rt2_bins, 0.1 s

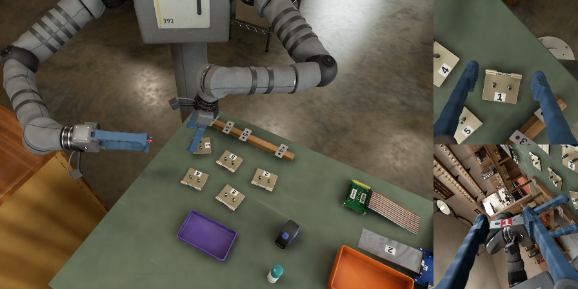R 561 -100 205, 1 99 -14, -33 -13 -94, 54. L 434 21 60, 2 -31 -95, -100 -5 0, 84. Camera 1015 89 826, -58 1 -81, 3 100 0

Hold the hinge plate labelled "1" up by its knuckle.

0 128 128 128 128 125 128 157 128 128 126 128 128 128 82
